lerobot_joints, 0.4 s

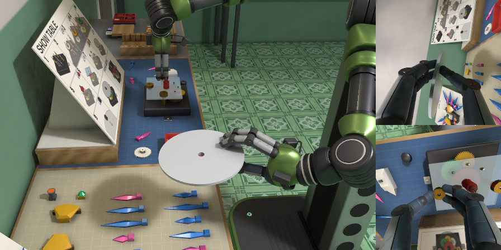R joints -14 10 69 -38 -91 -72, 498 -187 79, -1 1 -100, 3 100 1, 14, tips 0 -16 144, 12 15 146, -12 14 146. L joints 67 -13 77 61 -80 -115, 384 335 177, 88 -45 17, 15 -8 -98, 0, tips 0 9 144, 12 -7 146, -12 -7 146. Torso joints 825. Base. Camera 528 928 625, -9 -83 -56, -100 9 2
{"right_j1.pos": -13.6, "right_j2.pos": 10.1, "right_j3.pos": 69.1, "right_j4.pos": -37.5, "right_j5.pos": -91.5, "right_j6.pos": -71.5, "right_grip.pos": 11, "right_thumb_x.pos": 0.0, "right_thumb_y.pos": -16.4, "right_thumb_z.pos": 144.4, "right_index_x.pos": 11.5, "right_index_y.pos": 15.2, "right_index_z.pos": 146.1, "right_middle_x.pos": -11.5, "right_middle_y.pos": 14.3, "right_middle_z.pos": 146.2, "left_j1.pos": 66.5, "left_j2.pos": -13.3, "left_j3.pos": 77.0, "left_j4.pos": 61.3, "left_j5.pos": -80.3, "left_j6.pos": -114.7, "left_grip.pos": 0, "left_thumb_x.pos": 0.0, "left_thumb_y.pos": 8.6, "left_thumb_z.pos": 143.8, "left_index_x.pos": 11.5, "left_index_y.pos": -7.3, "left_index_z.pos": 145.7, "left_middle_x.pos": -11.5, "left_middle_y.pos": -6.5, "left_middle_z.pos": 145.7, "t1.pos": 825.1, "forward.pos": 0.0, "left.pos": 0.0, "turn_left.pos": 0.0}

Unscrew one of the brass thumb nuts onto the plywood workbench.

{"right_j1.pos": -11.3, "right_j2.pos": -1.1, "right_j3.pos": 82.6, "right_j4.pos": -32.0, "right_j5.pos": -54.6, "right_j6.pos": -124.9, "right_grip.pos": 0, "right_thumb_x.pos": 0.0, "right_thumb_y.pos": 4.5, "right_thumb_z.pos": 134.5, "right_index_x.pos": 11.5, "right_index_y.pos": -1.0, "right_index_z.pos": 139.7, "right_middle_x.pos": -11.5, "right_middle_y.pos": -1.8, "right_middle_z.pos": 139.9, "left_j1.pos": 66.6, "left_j2.pos": -13.3, "left_j3.pos": 77.0, "left_j4.pos": 61.3, "left_j5.pos": -80.3, "left_j6.pos": -114.8, "left_grip.pos": 0, "left_thumb_x.pos": 0.0, "left_thumb_y.pos": -15.6, "left_thumb_z.pos": 130.6, "left_index_x.pos": 11.5, "left_index_y.pos": 19.4, "left_index_z.pos": 129.0, "left_middle_x.pos": -11.5, "left_middle_y.pos": 17.2, "left_middle_z.pos": 131.8, "t1.pos": 825.2, "forward.pos": 0.2, "left.pos": -0.1, "turn_left.pos": 0.0}
